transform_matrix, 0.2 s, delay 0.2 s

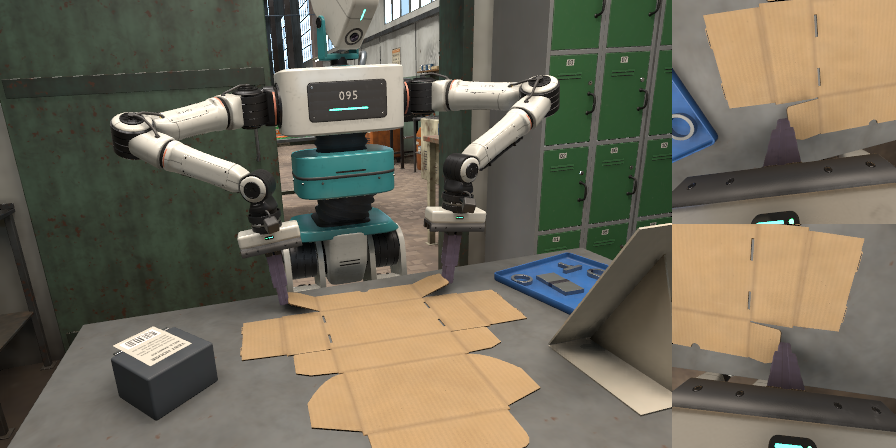R 349 -225 29, 0 11 -99, -6 -99 -11, 0. L 372 161 29, -1 -11 -99, -5 -99 11, 0. Base. Camera 1277 -293 460, -94 20 -28, 23 97 -6
right matrix: 0.998 -0.058 0.005 0.349 -0.058 -0.992 0.113 -0.225 -0.002 -0.113 -0.994 0.029; gripper: 0.000
left matrix: 0.999 -0.052 -0.012 0.372 -0.053 -0.992 -0.111 0.161 -0.007 0.111 -0.994 0.029; gripper: 0.000
base: 0.000 0.000 0.000

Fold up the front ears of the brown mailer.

right matrix: 0.998 -0.053 0.018 0.352 -0.056 -0.935 0.349 -0.181 -0.002 -0.350 -0.937 0.056
left matrix: 0.999 -0.051 -0.018 0.369 -0.054 -0.936 -0.349 0.118 0.001 0.349 -0.937 0.056
